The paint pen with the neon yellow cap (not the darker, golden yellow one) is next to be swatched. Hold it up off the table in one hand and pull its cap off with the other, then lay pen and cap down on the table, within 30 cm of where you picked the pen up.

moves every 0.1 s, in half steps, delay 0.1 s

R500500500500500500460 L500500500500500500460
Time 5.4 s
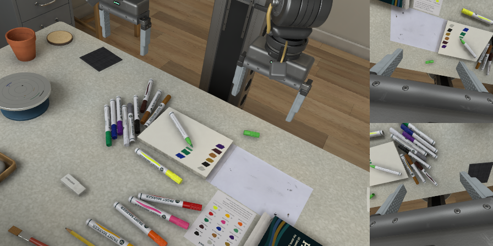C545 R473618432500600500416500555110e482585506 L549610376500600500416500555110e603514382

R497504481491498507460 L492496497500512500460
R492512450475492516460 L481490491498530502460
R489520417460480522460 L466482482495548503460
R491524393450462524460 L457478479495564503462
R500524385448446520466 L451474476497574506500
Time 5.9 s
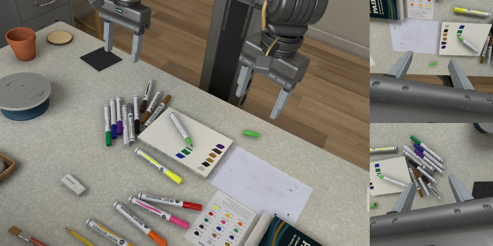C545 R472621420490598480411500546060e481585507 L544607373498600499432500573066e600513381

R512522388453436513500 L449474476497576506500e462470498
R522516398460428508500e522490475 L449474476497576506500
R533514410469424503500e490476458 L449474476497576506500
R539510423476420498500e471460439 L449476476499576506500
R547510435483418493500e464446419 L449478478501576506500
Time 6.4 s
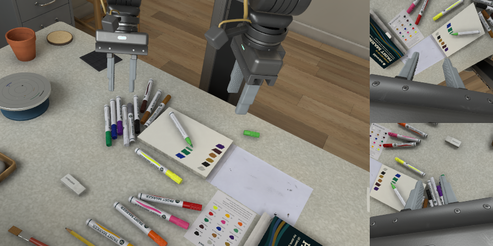C545 R476626394505584446401499488034e483583502 L532601367493600499493500600050e591506381

R549504447489422494500e458430410 L451478478501572506500
R547500461493432495500e462420409 L456482481501564506500
R541498470497438495500e470406408 L462484484501558506500
R538498478497446495500e474398411 L470488487501548504500
R529496484498458498500e476396421 L476492488502538502500
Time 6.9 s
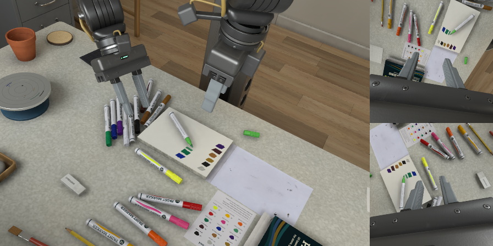C545 R487627383541579455426500433034e474565480 L520596362489599507549500587050e579501383

R521498493500472500500e483416445 L483496493500526502500
R514498500 L490498498500512502500
hold
L502498500500500500500
hold
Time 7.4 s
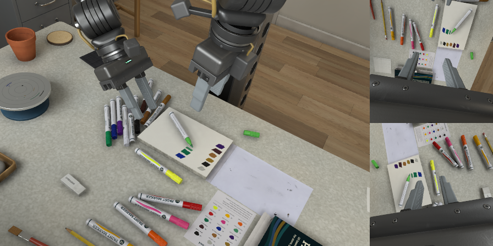C545 R491626381548579462438500422034e470549468 L517595361489599509562500579050e573500385

R500502500500498500500 L500500500
hold
R500500500500500500500
hold
hold
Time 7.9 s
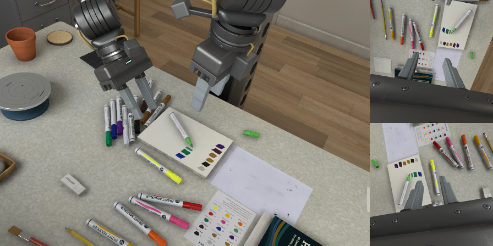C545 R491627381549579462438500421034e470548468 L517595360489599509562500579050e573500385

hold
hold
R500506500e500506500 L500506500e500506500
R500518500e500518500 L500518500e500520500
R500534500e500534500 L500534500e500536500
R500548500e500540498 L500548500e500546500
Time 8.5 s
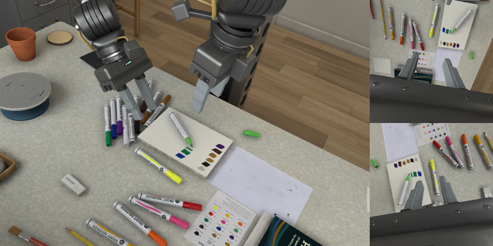C545 R491628381548579462438500421034e470550468 L517597361489599509562500579050e573501385

R500554500e501540496 L500554500e498550500
R500550498e500540498 L500550500e500548500
R500546500e502544498 L500544500e500546500
R500540500e500544500 L500540502e500542500
R500536500e500544500 L500536502e500538500
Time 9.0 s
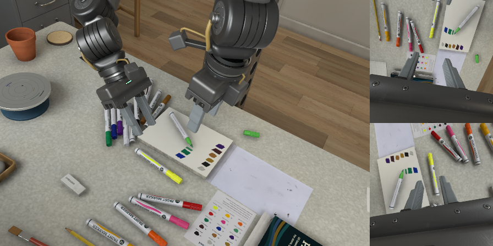C545 R491641381549579462438500421034e471561468 L517610360489599509562500579050e572514385

R500528500e498544502 L500528500e502532498
R500514500e500528502
L500502500
hold
hold
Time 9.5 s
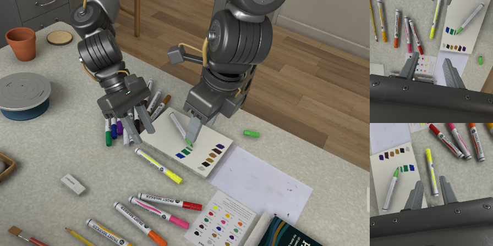C545 R491647381548579462438500421034e470569468 L517615360489599509562500579050e573520385

hold
hold
R500506500 L500506500
R500518500e500516500 L500520500e500520500
R500534500e500534500 L500536500e500536500
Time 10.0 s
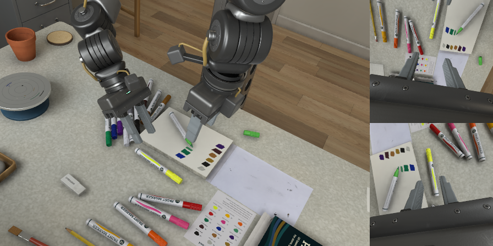C545 R491647381548579462438500421034e470569468 L517616360489599509562500579050e573520385

R500552500e500542498 L500550500e500548500
R498554498e501540496 L498552500e498550500
R500548500e500542498 L500548500e500548500
R500542500e500542500 L500542500e500542500
R500536500e500544500 L500536500e502538500
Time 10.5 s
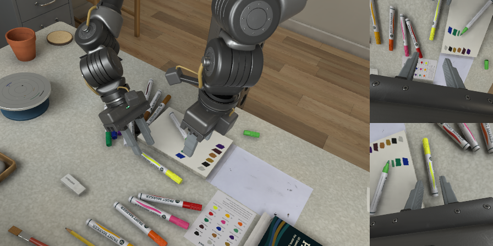C545 R491659381549579462438500421034e470578468 L517627360489599509562500579050e572531385

R500526500e500544502 L500526502e502530498
hold
hold
hold
hold
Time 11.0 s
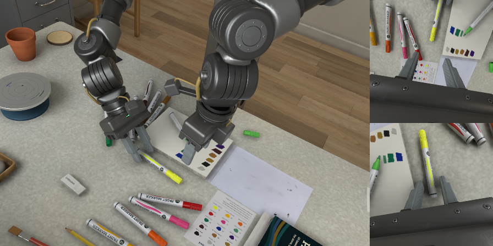C545 R491664381548579462438500421034e470586468 L517633360489599509562500579050e573537385

hold
R500502500500500500466 L500502500500500500490
hold
L500500500
hold
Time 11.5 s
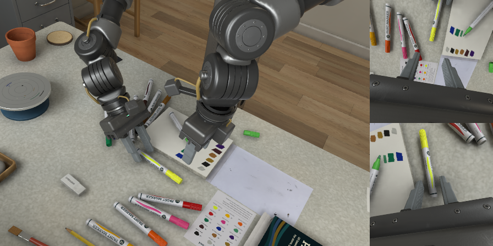C545 R491664381548579462438500421030e470586468 L517633361489599509562500579040e573537385

hold
hold
R500498500
R500482500e503516509 L491502509
R500460500e503528517 L477504519
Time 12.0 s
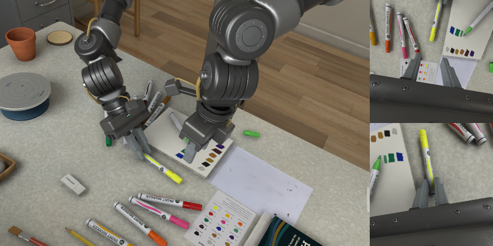C545 R491664381548579462438500421013e470586468 L517633360489599509562500579040e573537385

R502432502e505530519 L465518529
R500410502e506520513 L460534532
R500416502 L472548526
R502436502 L488554512
R502464500 L498538500
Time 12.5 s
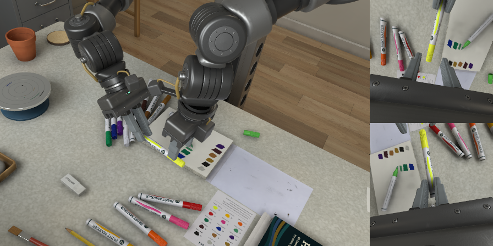C545 R491646382548579462438500422013e472592472 L509640367489599509562500579040e566542387

hold
L500502500
L500500502
hold
L500498500500500500460
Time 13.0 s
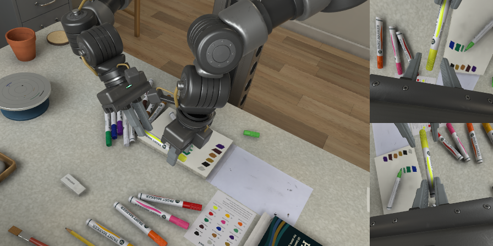C545 R491643382548579462438500421013e472591471 L509644367489599509562500579040e565546388

hold
L500500500
hold
hold
hold
L504500499
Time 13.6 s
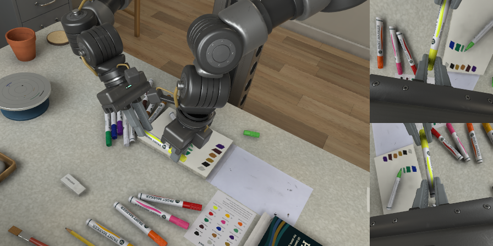C545 R491643382548579462438500421013e472591471 L509644367489599509562500578014e565546388

L511500492
L521500485
L532500475
L544500466
L540498468
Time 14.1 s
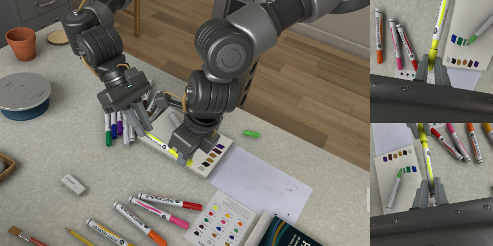C545 R491643382548579462438500421013e472591471 L514644363489599509562500579014e568546387

L537500471
L521500483
L507500495
hold
hold
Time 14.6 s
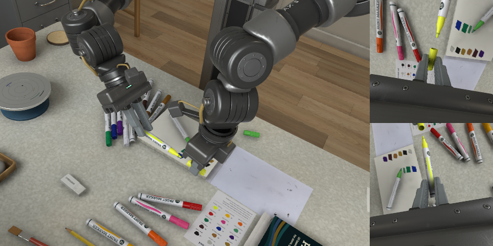C545 R491643381548579462438500421013e472591471 L520644359489599509562500579014e572545385

R500524500 L503524505
R502550500 L507550507
R500574500 L507576507
R500580498 L503580505
R498570500 L501572504
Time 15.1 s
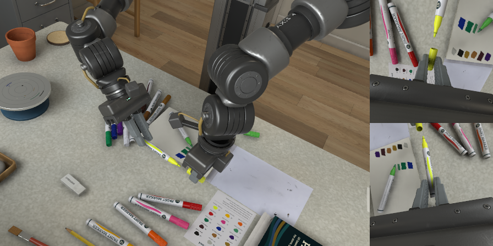C545 R491654381549579462438500421013e471591471 L521655360489599509562500579014e571552387

R498552500e500484488 L500552502
R500532500e505492493 L500532500
R502518500e507500497 L500518500
hold
hold
